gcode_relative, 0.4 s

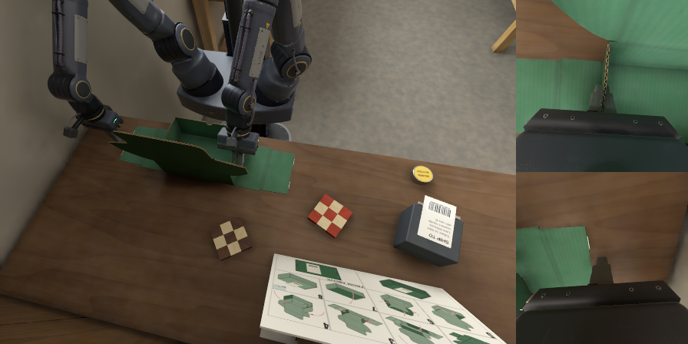R 404 -319 870, 0 0 -100, -4 -100 0, 0. L 430 100 858, 39 -1 -92, -3 -100 0, 3. Base. Camera 776 260 1548, -44 -12 -89, -20 98 -4

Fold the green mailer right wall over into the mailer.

T1 G91 G1 X1.7 Y1.8 Z-6.0 A0.0 B0.0 C0.0 S0.3
T2 G91 G1 X0.3 Y0.3 Z0.1 A-1.2 B-0.3 C-0.1 S0.6
